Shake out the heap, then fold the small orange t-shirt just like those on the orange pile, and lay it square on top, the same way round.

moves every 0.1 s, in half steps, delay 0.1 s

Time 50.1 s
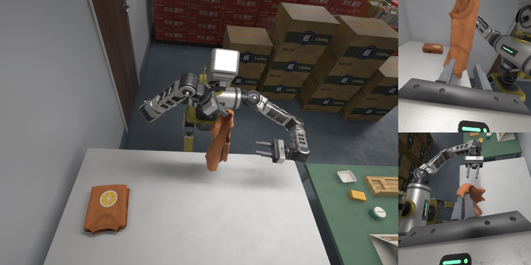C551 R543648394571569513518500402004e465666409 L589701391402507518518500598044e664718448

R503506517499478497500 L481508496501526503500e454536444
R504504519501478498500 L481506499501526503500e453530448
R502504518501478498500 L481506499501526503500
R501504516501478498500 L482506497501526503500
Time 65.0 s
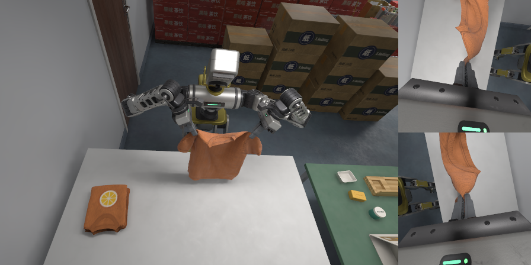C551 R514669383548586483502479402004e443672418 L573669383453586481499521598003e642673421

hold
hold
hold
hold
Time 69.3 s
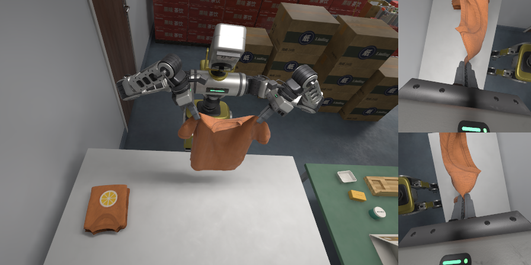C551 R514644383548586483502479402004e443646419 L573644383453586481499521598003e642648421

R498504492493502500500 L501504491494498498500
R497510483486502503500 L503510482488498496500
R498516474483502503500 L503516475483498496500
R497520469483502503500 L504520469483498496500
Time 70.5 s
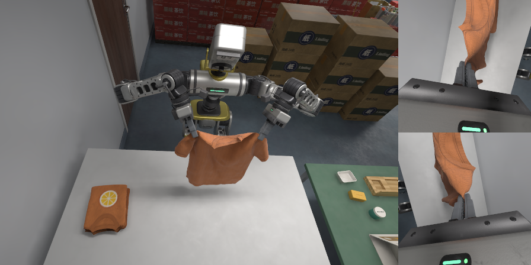C551 R513654367542579455501450413004e439653419 L575654369461580454498549587003e646654422

hold
hold
hold
R500434532519500501500 L499432529519500501500
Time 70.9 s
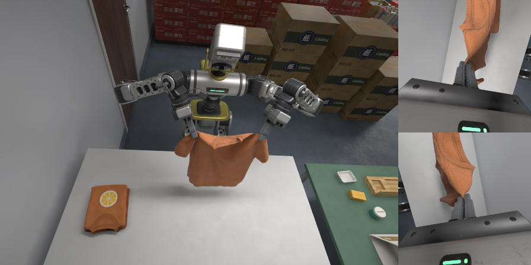C551 R513654367542579455501450413004e439653419 L575654369461579453498550587003e646655422

R500376556535498502500e559412492 L498376552536500501500e439410489
R501402547526498501500 L497402547526502501500
R501478513506500502500 L499478512507500500500
R501570457477500501500 L501568457478498500500
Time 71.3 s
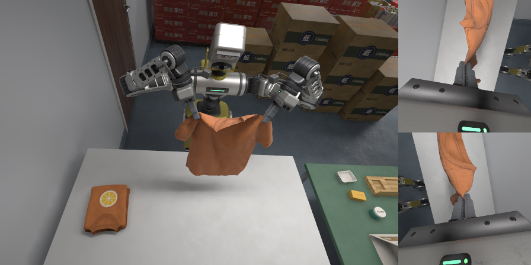C551 R513637376541586469502465406004e447641418 L575637377460586467498535594003e638642421

R499636417452500499500 L503636419454498500500
R499628428455500498500 L502628431454502500500
R501562471477498498500e468540514 L499562470
R500474517507500500500 L499474516507500500500
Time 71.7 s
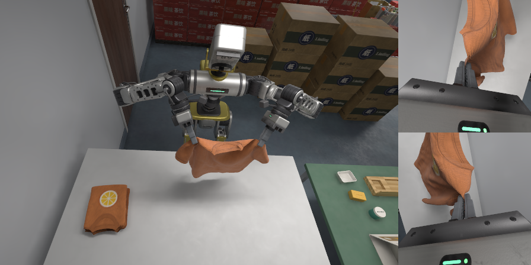C551 R513659362542575448502442419004e437656419 L575659364460575446499558582003e648658423

R499394558536502501500 L500394556536498501500e456420489
R500358578550500501500 L500358578549500500500e434392490
R501402559533498501500 L501402559534502500500
R500478517509500501500 L499478516510500500500
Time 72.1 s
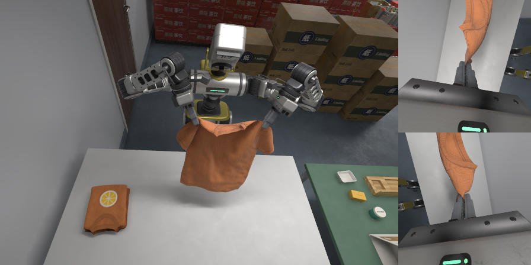C551 R513638374541585467502463407004e445644418 L575638375460585466498537593003e641645421

R500570458478500500500 L500570458478498500500
R500636420454500500500e432594511 L502636421453500501500
R500628430455500498500e439586518 L502628431456502501500
R502562470477498498500 L500562468477502498500
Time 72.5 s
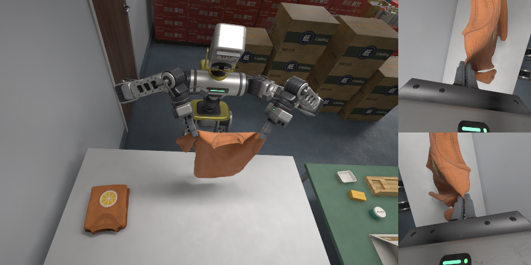C551 R513655365541577452502446416004e440651419 L575655366460577450498553585003e645653422

L499512494493500500500
L499498502
hold
hold
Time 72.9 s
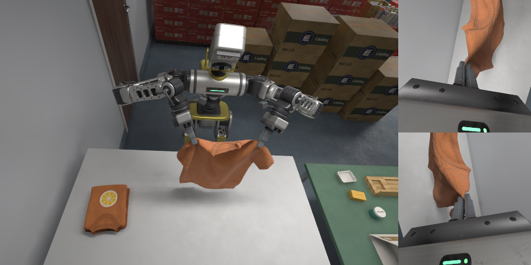C551 R513659363542574447502441419004e436657421 L575659364460574446498559581003e649659423

R500500500
hold
hold
hold
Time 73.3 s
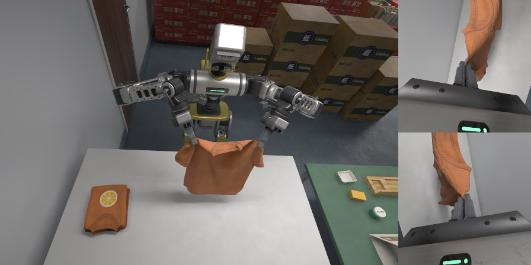C551 R513659363542574447502441419004e436657420 L575659364460574446498558581003e649659423

hold
hold
hold
hold
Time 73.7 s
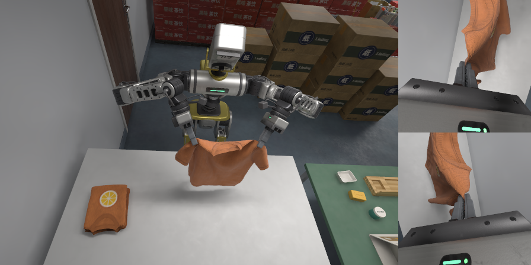C551 R513659363542574448502441419004e436657420 L575659364460574446498558581003e649659423

hold
hold
hold
hold
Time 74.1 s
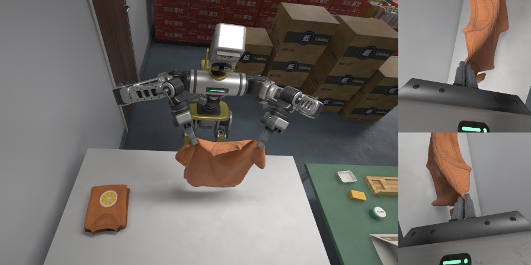C551 R513659363542574448502441419004e436657420 L575659364460574446498558581003e649659423

hold
hold
hold
hold
